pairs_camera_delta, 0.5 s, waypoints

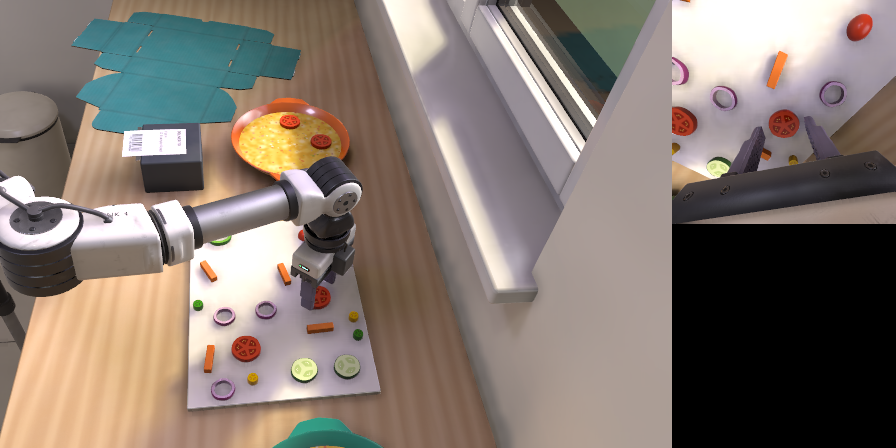R -28 105 985, -10 70 71, 51 -58 64, 55. Base. Camera 815, 10 -69 -71

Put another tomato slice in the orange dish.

position x=-1 y=+8 z=+8 rotation rx=+0.0 ry=+0.1 rz=+0.0 | base forward=+0 left=+0 turn_left=+0.0
